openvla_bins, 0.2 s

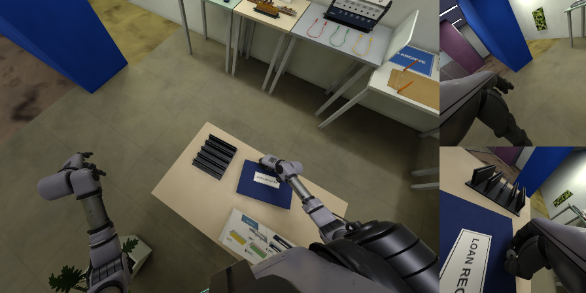R 280 128 957, 0 37 93, -75 -62 25, 17, tips 14 29 124, 22 61 125, 5 60 125, -12 41 57, -27 39 52. L -556 80 671, 0 22 98, 70 70 -16, 96, tips 15 12 123, 26 -105 124, 5 -106 125, -16 -106 122, -40 -102 103. Base. Camera 1766, 0 -36 -93

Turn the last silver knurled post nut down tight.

128 128 128 128 150 187 6 129 128 129 128 128 128 128 128 128 128 129 128 128 129 127 128 128 128 128 128 128 255 128 128 128 128 128 128 128 128 128 128 128 128 128 128 128 128 128 128
